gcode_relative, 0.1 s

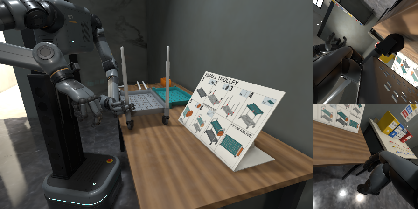R 396 -449 174, -1 0 -100, 97 -26 -1, 50, tips 17 13 123, 27 80 125, 6 80 125, -13 40 66. L 459 -190 125, 97 0 23, -1 100 2, 0, tips 15 -46 120, 24 -53 124, 6 -51 121, -14 -43 56. Base. Camera 707 -908 413, -17 92 -35, 98 18 0

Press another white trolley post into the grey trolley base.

T1 G91 G1 X0.0 Y0.0 Z0.0 A0.0 B0.0 C0.0 S50.0
T2 G91 G1 X-0.5 Y-0.1 Z-3.0
